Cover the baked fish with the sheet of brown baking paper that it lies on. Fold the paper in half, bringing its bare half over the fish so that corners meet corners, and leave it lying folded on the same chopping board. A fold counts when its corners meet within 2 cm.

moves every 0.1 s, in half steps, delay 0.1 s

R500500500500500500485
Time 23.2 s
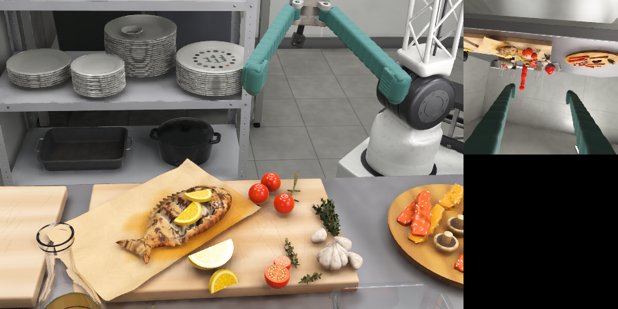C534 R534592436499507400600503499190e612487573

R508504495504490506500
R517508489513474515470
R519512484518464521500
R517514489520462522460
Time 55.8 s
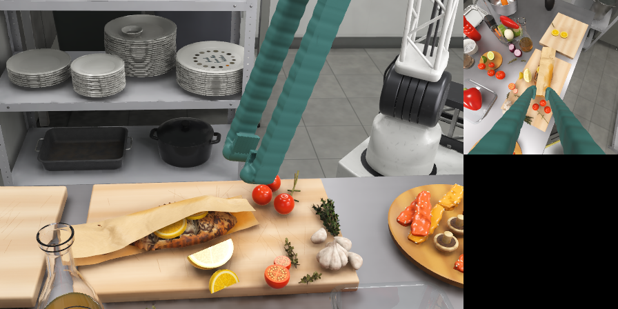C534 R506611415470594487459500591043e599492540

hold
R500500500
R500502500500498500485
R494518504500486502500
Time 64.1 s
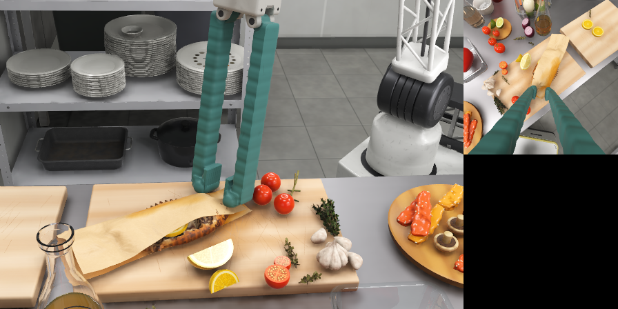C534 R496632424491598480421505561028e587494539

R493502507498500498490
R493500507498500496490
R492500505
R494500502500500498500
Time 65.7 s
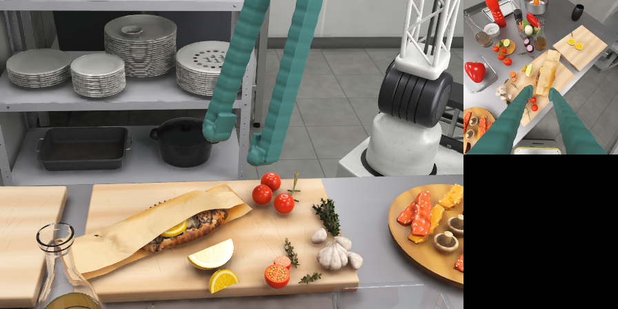C534 R502610423475594475428499569062e602490552

R500500500
R502496502500500500517
R513480509
R526460518498500502533
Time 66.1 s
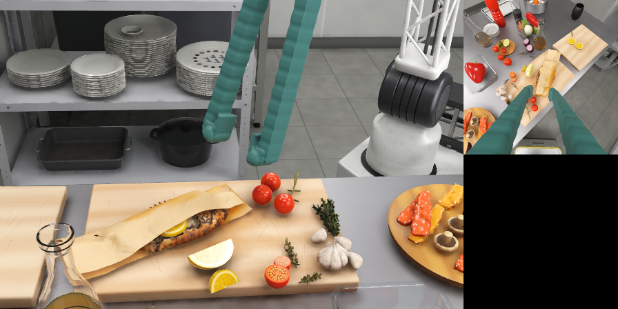C534 R502609423476594475428500569062e602490552

R534448525
R536448529498500502540
R539452531498500500536
R543452533498500500540
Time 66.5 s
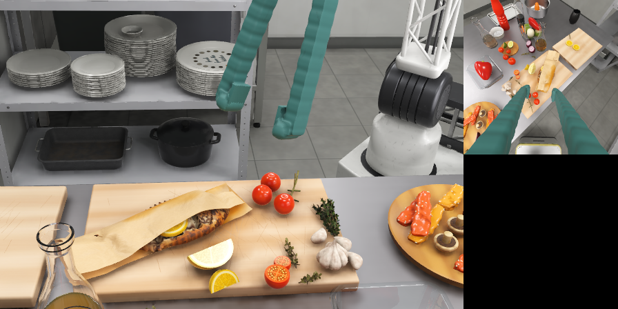C534 R509599428474593474428500569088e608488560

R545452534498500500534
R545458534
R528474526
R509492507
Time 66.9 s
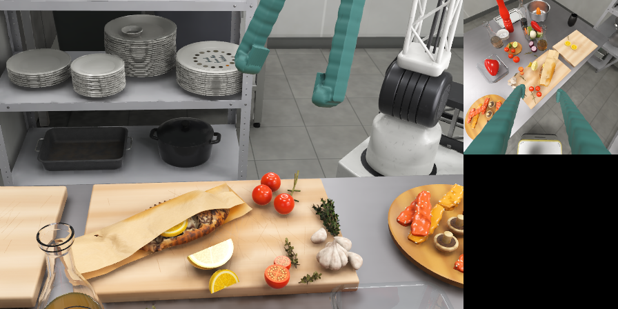C534 R519589435473592472428500569124e616487571

hold
R500500500502500500500
hold
R500500500
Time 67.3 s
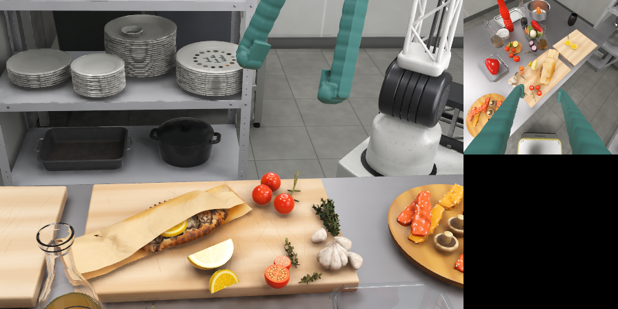C534 R519589436474593473428500569126e617487572

hold
hold
hold
hold
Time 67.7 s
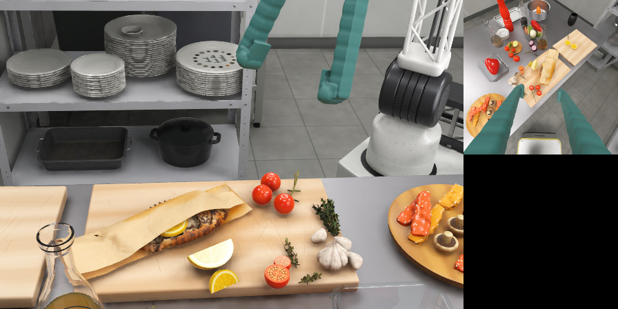C534 R519589436474593473428500569126e617487572

hold
hold
hold
hold
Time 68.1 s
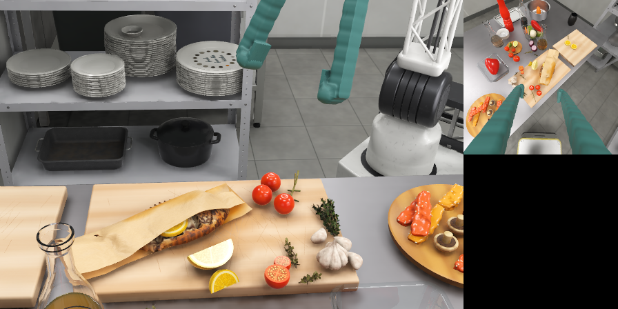C534 R519589436474593473428500569126e617487572

hold
hold
hold
hold
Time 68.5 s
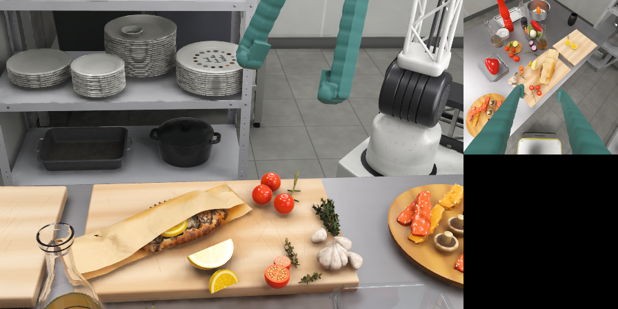C534 R519589436474593473428500569126e617487572

done
